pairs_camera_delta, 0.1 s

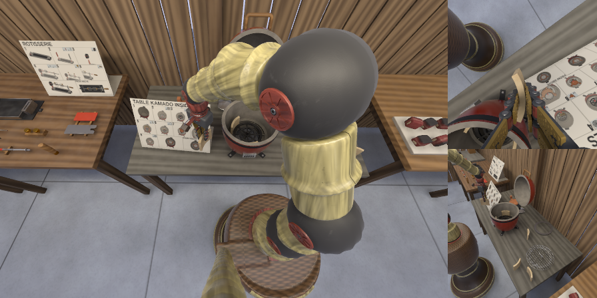R -94 -60 786, -1 45 89, -83 -50 24, 11. Base. Camera 937, 0 -45 -89

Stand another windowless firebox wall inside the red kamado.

position x=+17 y=-22 z=-20 rotation rx=+0.1 ry=-3.7 rz=-8.7 grip=-11 | base forward=+0 left=+0 turn_left=+0.0
